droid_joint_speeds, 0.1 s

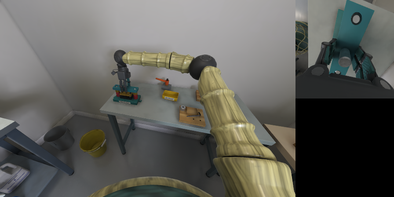R joints 106 14 80 78 107 88 -8, 818 96 969, 0 0 -100, 94 -33 0, 54. Torso joints 524. Camera 136 -9 1384, 78 -8 -62, -10 -99 0

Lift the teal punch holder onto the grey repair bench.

[0.05, 0.02, 0.02, 0.03, 0.03, 0.03, 0.02, 0.61, 0.000]
